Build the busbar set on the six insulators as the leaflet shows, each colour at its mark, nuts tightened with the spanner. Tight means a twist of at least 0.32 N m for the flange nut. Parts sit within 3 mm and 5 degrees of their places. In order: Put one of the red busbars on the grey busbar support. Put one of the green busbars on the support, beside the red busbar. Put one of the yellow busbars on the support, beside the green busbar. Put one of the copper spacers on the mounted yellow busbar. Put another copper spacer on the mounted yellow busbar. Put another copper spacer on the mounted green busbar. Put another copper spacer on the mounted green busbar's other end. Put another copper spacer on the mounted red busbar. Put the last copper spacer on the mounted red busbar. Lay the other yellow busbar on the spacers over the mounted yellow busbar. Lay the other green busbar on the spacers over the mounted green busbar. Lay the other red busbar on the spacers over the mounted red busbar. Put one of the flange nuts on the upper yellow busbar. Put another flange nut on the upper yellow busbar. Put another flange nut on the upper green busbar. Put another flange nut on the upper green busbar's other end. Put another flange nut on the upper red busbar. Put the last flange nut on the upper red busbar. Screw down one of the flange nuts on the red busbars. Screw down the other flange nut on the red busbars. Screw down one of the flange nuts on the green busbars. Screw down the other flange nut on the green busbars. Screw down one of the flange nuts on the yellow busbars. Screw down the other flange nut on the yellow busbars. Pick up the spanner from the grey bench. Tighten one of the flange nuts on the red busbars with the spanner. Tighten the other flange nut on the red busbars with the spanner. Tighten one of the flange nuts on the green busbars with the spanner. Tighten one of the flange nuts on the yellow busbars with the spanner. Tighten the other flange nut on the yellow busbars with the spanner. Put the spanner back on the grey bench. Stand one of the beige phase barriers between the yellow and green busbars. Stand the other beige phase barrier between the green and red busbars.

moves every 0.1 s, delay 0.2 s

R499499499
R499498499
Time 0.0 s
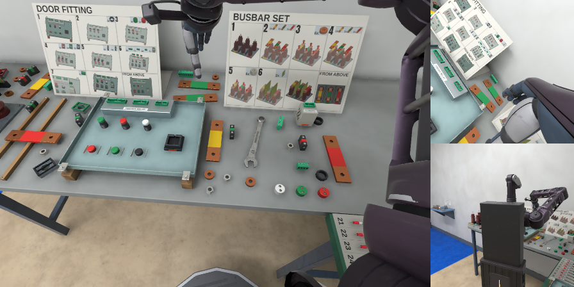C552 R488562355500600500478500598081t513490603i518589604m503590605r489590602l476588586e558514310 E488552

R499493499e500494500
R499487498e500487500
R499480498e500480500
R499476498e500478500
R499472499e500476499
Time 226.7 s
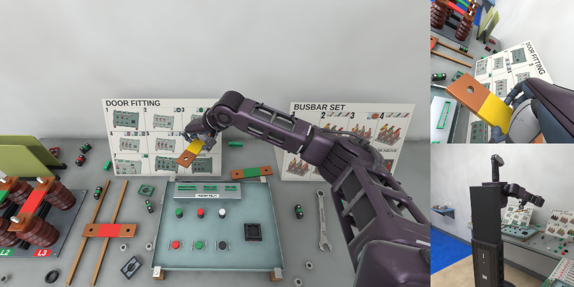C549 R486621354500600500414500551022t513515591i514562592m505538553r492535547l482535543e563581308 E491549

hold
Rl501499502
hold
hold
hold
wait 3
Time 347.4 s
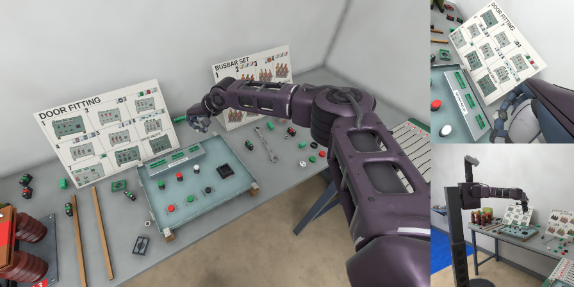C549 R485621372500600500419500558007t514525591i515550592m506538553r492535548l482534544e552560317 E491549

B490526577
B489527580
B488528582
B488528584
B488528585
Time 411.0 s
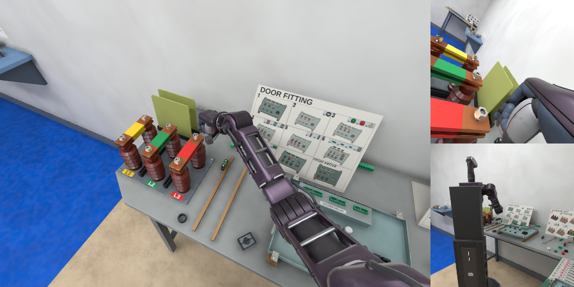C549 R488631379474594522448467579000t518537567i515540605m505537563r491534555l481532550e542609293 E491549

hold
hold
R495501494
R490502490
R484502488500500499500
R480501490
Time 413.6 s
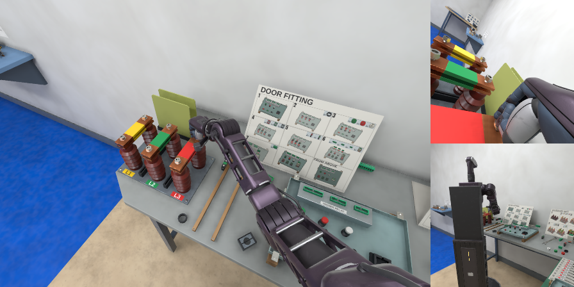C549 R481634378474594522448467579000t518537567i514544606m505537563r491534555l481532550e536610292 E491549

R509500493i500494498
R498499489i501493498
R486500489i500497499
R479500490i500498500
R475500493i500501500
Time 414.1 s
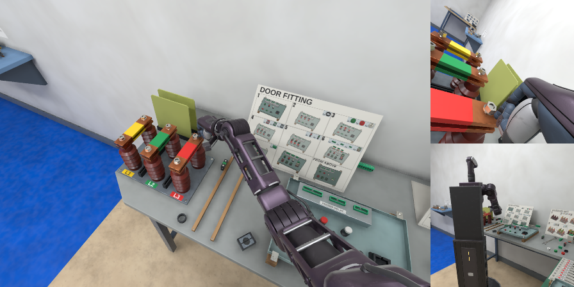C549 R486634377474594523448467579000t518537567i514540605m505537563r491534555l481532550e538612289 E491549

R476500498i499506502
R489500505i499507503
R502500509
R514499509i500500501
R519499508
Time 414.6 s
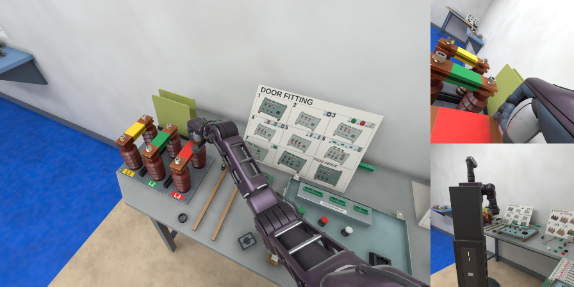C549 R479635376474594522448467579000t518537567i514541605m505537563r491534555l481532550e534611290 E491549

R520499504
R519500499i501492498
R509500492i501493498
R498499489i500495499
R486500489i499500500
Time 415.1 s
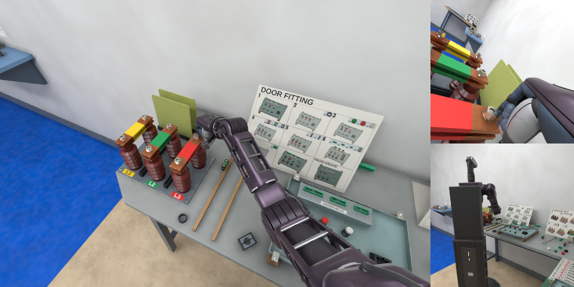C549 R487635378474594522448467579000t518537567i515541605m505537563r491534555l481532550e538611290 E491549

R480500491i500501500e492502497
R475500492i500502501e490500500
R476500498i499504501
R488500506
R502500510i500502501
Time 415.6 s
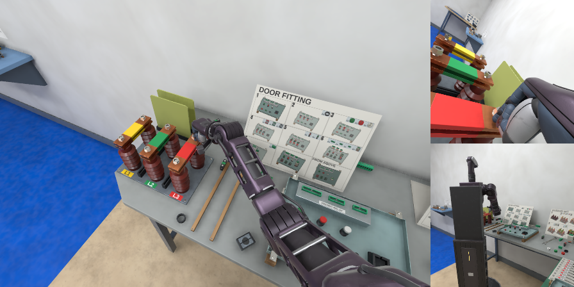C549 R479635375474594522448467579000t518536568i515538604m505537563r491534555l481532550e534612290 E491549

R514499509i500502501
R518499507
R522499505i499501500
R521500500
R512500493i500496499
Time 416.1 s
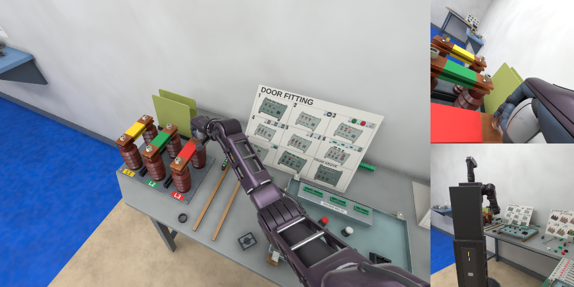C549 R484635379474594522448467579000t518537567i514546606m505537563r491534555l481532550e538610292 E491549

R499499488i500497499
R486499488i500501500
R479500490
R476500494i500501500
R478500499i499504502
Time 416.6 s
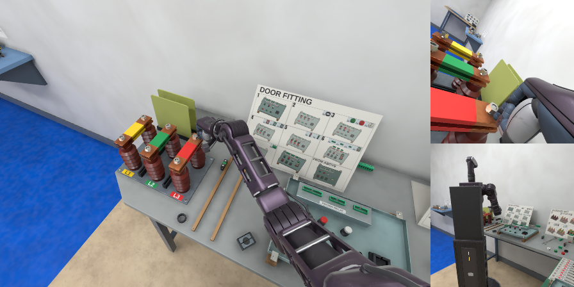C549 R483635375474594522448467579000t518537567i515535602m505537563r491534555l481532550e536613289 E491549

R490500506
R502500509
R513499509i500501500
R518499507
R521499504i500499500
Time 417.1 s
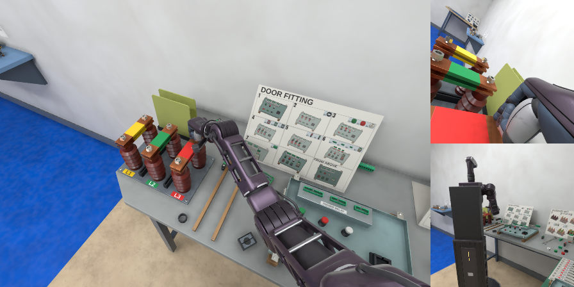C549 R480635377474594522448467579000t518537567i515540604m505537563r491534555l481532550e534611291 E491549

R520499500i500497499
R512499497
R504499497i501496499
hold
Ri500499500
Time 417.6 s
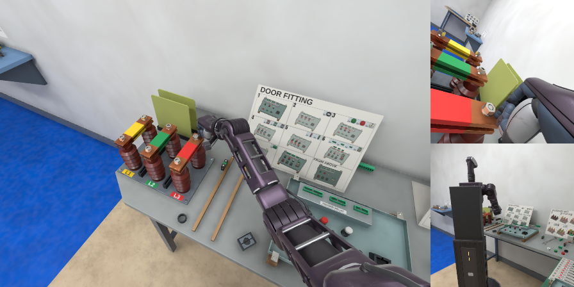C549 R487635378474594522448467579000t518537567i514542605m505537563r491534555l481532550e538611291 E491549

hold
hold
hold
R500500499
hold
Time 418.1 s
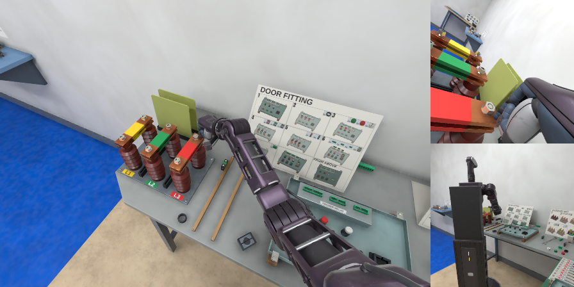C549 R487635378474594522448467579000t518537567i514540605m505537563r491534555l481532550e538611291 E491549

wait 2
R497499494
R494498490
R487499488e497504495
R481499490e493502497
R475499492
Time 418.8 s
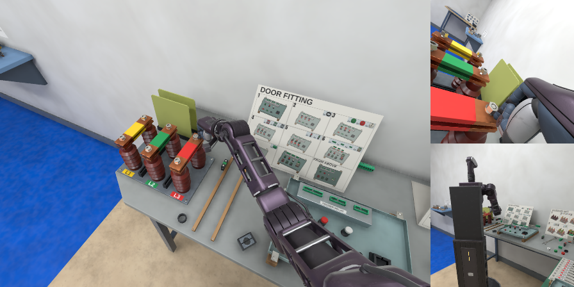C549 R486635376474594523448467579000t518537567i514540605m505537563r491534555l481532550e538612289 E491549

R475499497i499504501
R487499505
R502501510i500503501
R514500510i500499500
R519500508i500499500
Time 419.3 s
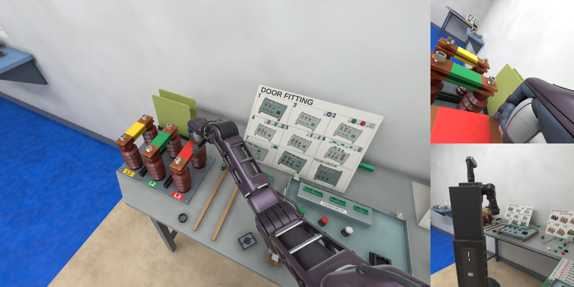C549 R480635376474594522448467579000t518537567i515540604m505537563r491534555l481532550e535611290 E491549

R521499503i500499500
R520499499
R510500492i501493498
R498499489
R486500489i500498499
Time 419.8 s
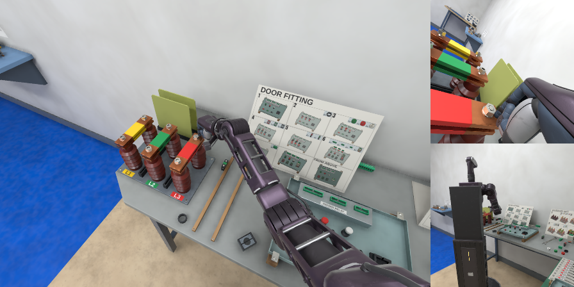C549 R487635378474594522448467579000t518537567i514542605m505537563r491534555l481532550e538611290 E491549

R479500491
R476500493
R478500498i499506502
R490499505i499507502
R502500509i499504501
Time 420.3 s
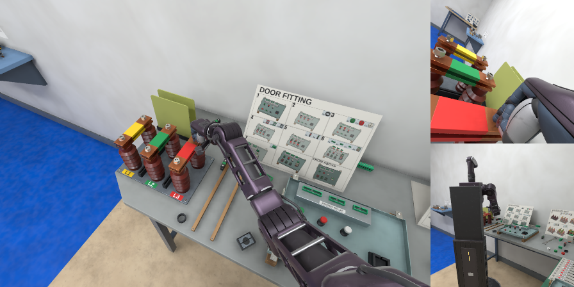C549 R479635375474594522448467579000t518536568i515538604m505537563r491534555l481532550e534613289 E491549

R513499510i500502501
R518499508i500501500
R523499506
R524500503i500498499e517500501
R516499498i500495499
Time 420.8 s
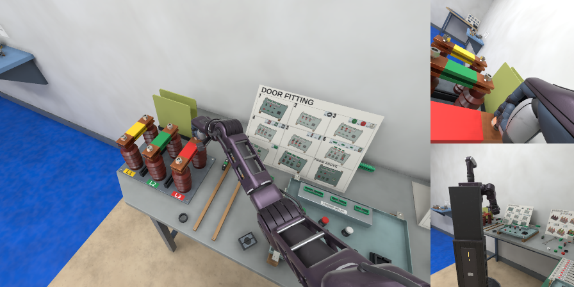C549 R485635379474594522448467579000t518537567i514547607m505537563r491534555l481532550e538611291 E491549

Ri500495499
R498499497
Ri500498499
hold
hold
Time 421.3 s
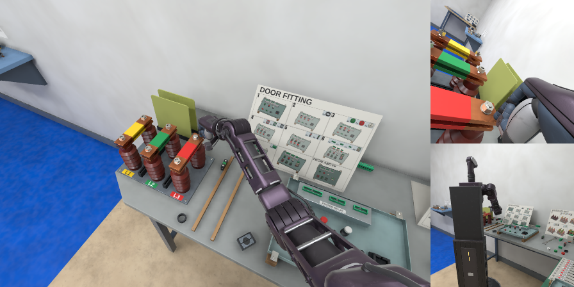C549 R488635378474594522448467579000t518537567i515540604m505537563r491534555l481532550e539611291 E491549

R497499495
R493499490
R485499488
R480499490i499503501
R475499493i499504502
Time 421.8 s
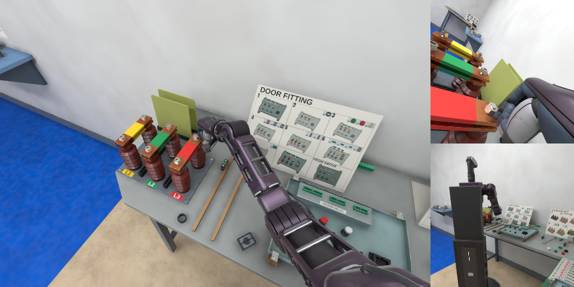C549 R486635376475594523448467579000t518537567i515539604m505537563r491534555l481532550e538612289 E491549

R478499498i499505502
R489499505
R502500509
R513499510
R518500507i500503501
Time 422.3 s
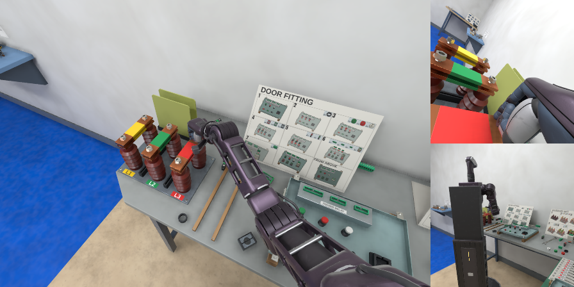C549 R480635376474594522448467579000t518537567i514540604m505537563r491534555l481532550e534612290 E491549

R521499504i500502501
R521499501i500497499
R512499497i500494498
R504499497i501493498
hold
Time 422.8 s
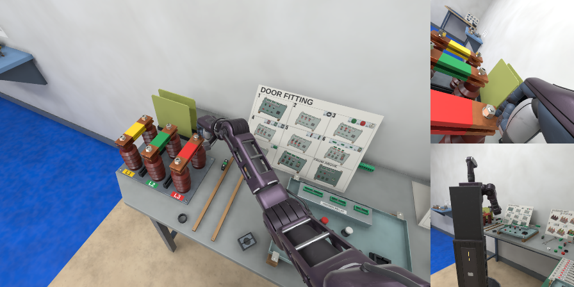C549 R487635378474594522448467579000t518537567i514544605m505537563r491534555l481532550e538611291 E491549

Ri501496499
Ri500499500
hold
hold
hold
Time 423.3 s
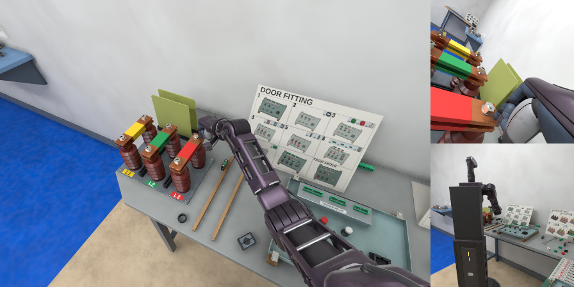C549 R487635378474594522448467579000t518537567i515540605m505537563r491534555l481532550e539611291 E491549

hold
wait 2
R498488496500499500500
R495478491500498500500
R488479477500494500500
R481490463500489500500e507510488
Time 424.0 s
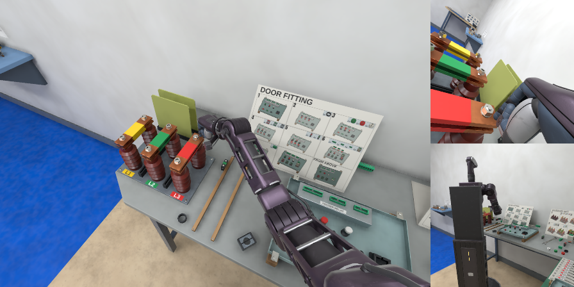C549 R487631377474594522447467578000t518537567i515540605m505537563r491534555l481532550e539611291 E491549

R476497454500486500500e508512484
R475500453500486500500e506512484
R479503461500488500500
R484507472500491500500
R491511485500495500500
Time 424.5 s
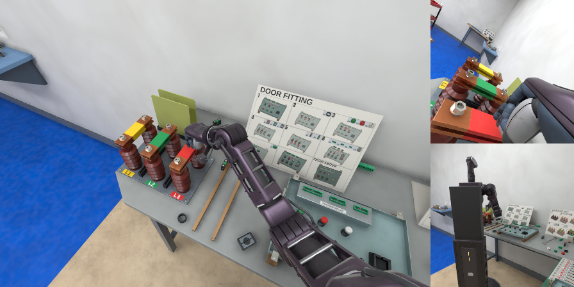C549 R477629357470594516432467566000t518537567i515540605m505537563r491534555l481532550e541617284 E491549

R495515492
R498511497
hold
hold
hold
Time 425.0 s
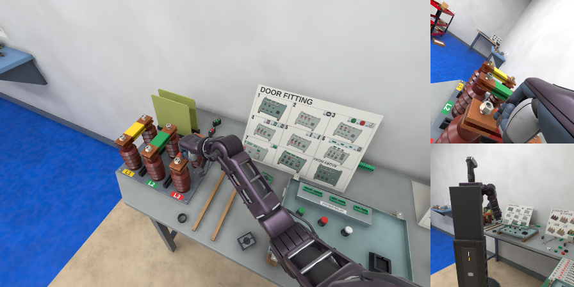C549 R474633353469594515429467563000t518537567i515540605m505537563r491534555l481532550e542618280 E491549

R497500494
R494500489
R488500485
R483500486500499500500
R478500487
R479499493
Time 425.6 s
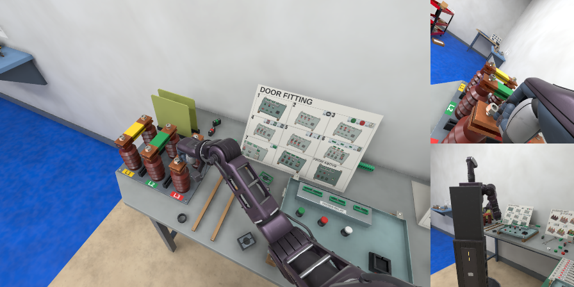C549 R471634348469594515429467563000t518537567i515536603m505537563r491534555l481532550e539620277 E491549

R488500503
R499500510i500502501
R510500513
R516500512
R519500510e515496506
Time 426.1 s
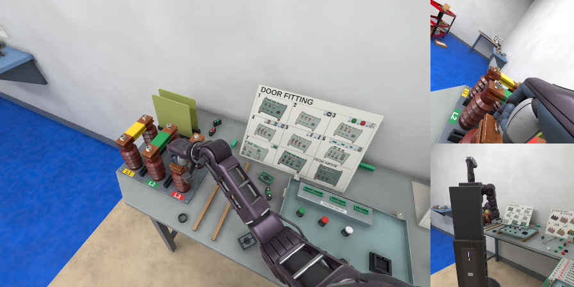C549 R468634350469594514429467562000t518537567i515542605m505537563r491534555l481532550e537619279 E491549

R520500505i500496499
R513500496
R501500489i500495498
R489500486i500498499
R482500486
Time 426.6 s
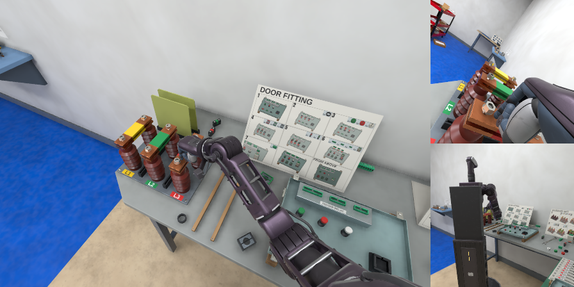C549 R473634351469594515429467562000t518537567i514541605m505537563r491534555l481532550e541619279 E491549

R478500487i500500501
R479500493
R489500503i499504502
R499500510i500502501
R510500513
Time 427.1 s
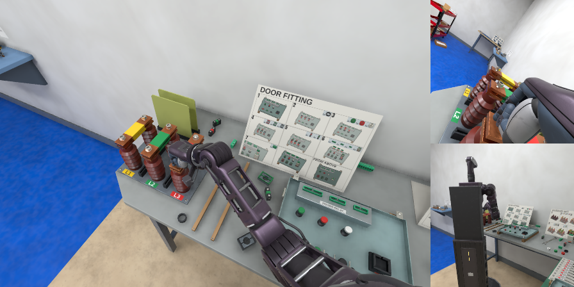C549 R467634348469594515429467562000t518537567i515538604m505537563r491534555l481532550e537620278 E491549

R516500513
R519500510i500499500
R520500505i500496499
R512500496i500493498
R501499489i500494498e505503494
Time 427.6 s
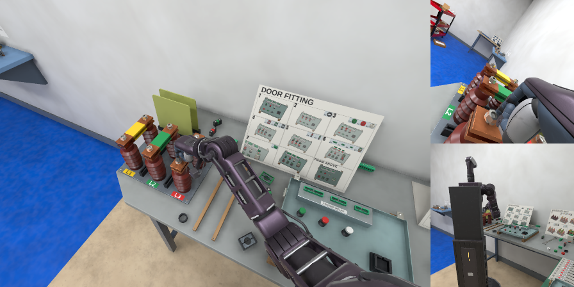C549 R473634353469594515429467562000t518537567i514544606m505537563r491534555l481532550e540619280 E491549

R489499486i500498499e499504494
R483500486e493504493
R478501487i500503501e488503495
R480500493i499506503
R488500503i499507503
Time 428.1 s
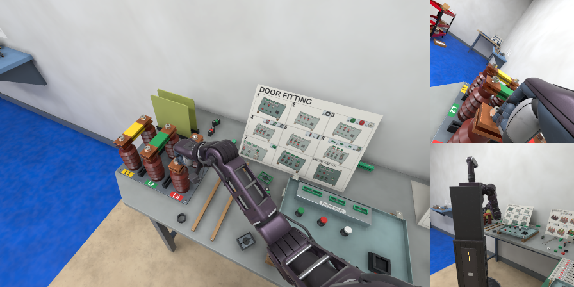C549 R469634347469594515429467562000t518537567i516535602m505537563r491534555l481532550e538620277 E491549

R499500510i500501500
R509500512
R516500512
R520500510
R522500506
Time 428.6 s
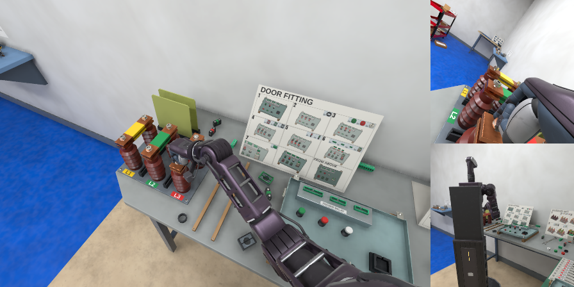C549 R469634351469594514429467562000t518537567i515544606m505537563r491534555l481532550e539619280 E491549

R514501497i500494498
R502500488i500496499
R490500485
R482500486
R479500489i500502501
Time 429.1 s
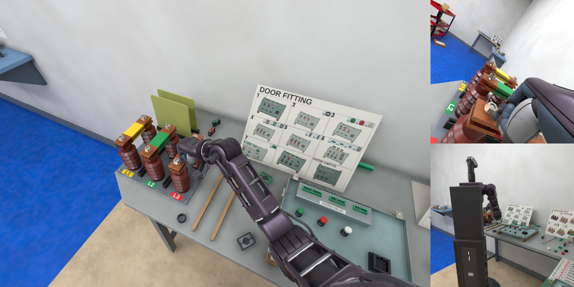C549 R473634350469594515429467562000t518537567i515538604m505537563r491534555l481532550e540620279 E491549

R480500495
R489500503i499507502
R499500509i499502501
R510500512e508495509
R516500512e512495509
